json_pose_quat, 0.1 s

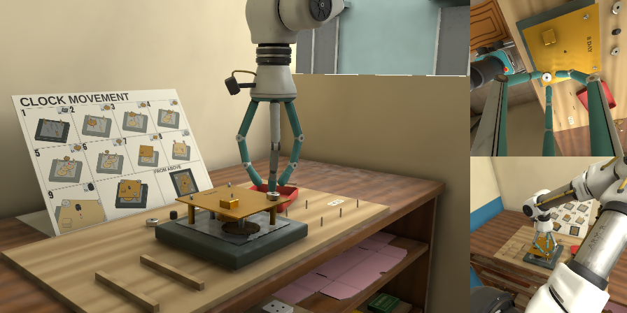R 494 -38 122, 0 0 -100, 68 -74 0, 34, tips 0 -24 200, 20 12 200, -20 12 200. Base. Camera 31 577 320, 65 -73 -20, -75 -67 0
{"arm": {"position": [0.494, -0.038, 0.122], "rotation": [0.001, 0.932, 0.364, 0.002], "gripper": 0.034, "thumb": [0.000, -0.024, 0.200], "index": [0.020, 0.012, 0.200], "middle": [-0.020, 0.012, 0.200]}, "base": [0.000, 0.000, 0.000]}

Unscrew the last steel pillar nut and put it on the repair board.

{"arm": {"position": [0.489, -0.040, 0.104], "rotation": [0.000, 0.947, 0.322, 0.001]}}
